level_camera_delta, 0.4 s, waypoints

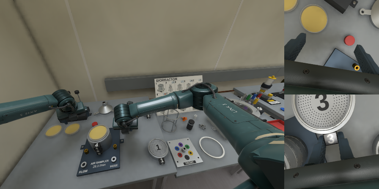R -77 473 367, -2 92 39, 100 1 4, 25. L -364 444 419, -21 91 36, 85 0 52, 100. Base. Camera 571, 0 56 83, 100 0 0

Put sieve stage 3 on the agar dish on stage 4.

R447446449500485500490 L413568522501492500500 B500499501
